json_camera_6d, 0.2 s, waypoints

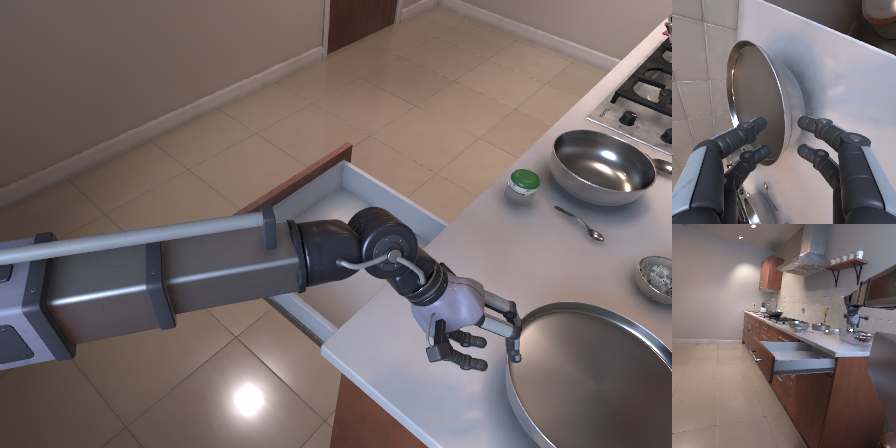R 219 171 664, 68 61 41, -71 40 58, 33, tips 18 -26 147, 18 23 147, -18 23 146, -18 -24 147. Camera 846, 7 -69 -72
{"arm": {"position": [0.219, 0.171, 0.664], "rotation": [-0.194, 0.685, -0.702, -0.707, 0.399, 0.584], "gripper": 0.033, "thumb": [0.018, -0.026, 0.147], "index": [0.018, 0.023, 0.147], "middle": [-0.018, 0.023, 0.146], "ring": [-0.018, -0.024, 0.147]}}

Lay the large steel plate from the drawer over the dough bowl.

{"arm": {"position": [0.190, 0.156, 0.662], "rotation": [-0.194, 0.684, -0.704, -0.661, 0.439, 0.608], "gripper": 0.052, "thumb": [0.018, -0.034, 0.146], "index": [0.018, 0.034, 0.146], "middle": [-0.018, 0.034, 0.146], "ring": [-0.018, -0.034, 0.147]}}
